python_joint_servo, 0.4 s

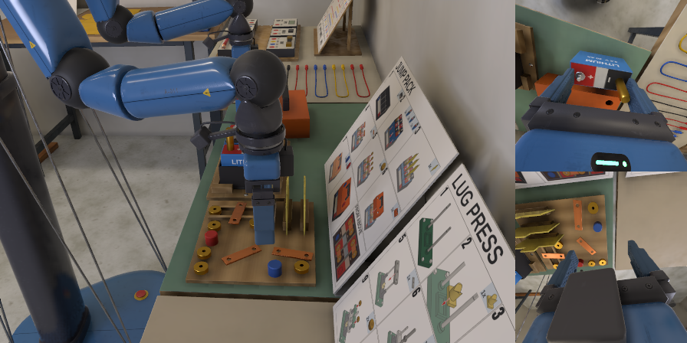R joints 26 20 83 0 -103 -26, 511 -425 133, 0 0 -100, 0 -100 0, 94. L joints 5 5 97 0 -102 -5, 467 248 98, 0 0 -100, 0 100 0, 92. Torso joints 843. Base. Camera 513 -1028 570, -1 86 -51, 100 -1 -4
right.servo_j([0.452, 0.357, 1.444, 0.000, -1.801, -0.452])
right.gripper.move(0.094)
left.servo_j([0.086, 0.093, 1.693, 0.005, -1.786, -0.085])
left.gripper.move(0.092)
torso.move(0.843)
base.move(0.000, 0.000, 0.000)

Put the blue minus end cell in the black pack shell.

left.servo_j([0.087, 0.092, 1.692, 0.006, -1.781, -0.089])
left.gripper.move(0.073)
